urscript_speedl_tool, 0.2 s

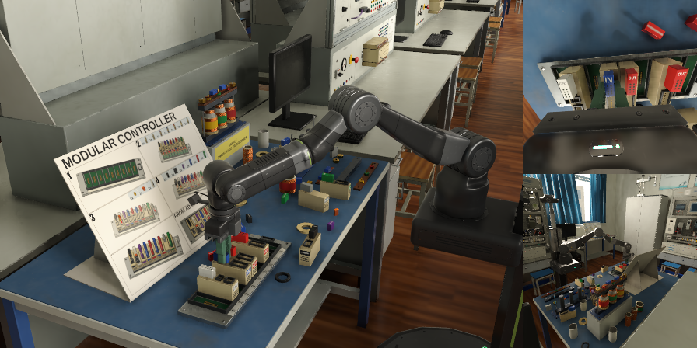R -103 803 1266, 0 100 0, 42 0 91, 15. Base. Camera 886, 0 41 91, 100 1 0

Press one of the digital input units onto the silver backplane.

speedl(in_tool([0.004, -0.001, -0.036, 0.00, 0.00, 0.00]), a=5)
rq_move(197)
set_base([0.000, 0.000, 0.00])
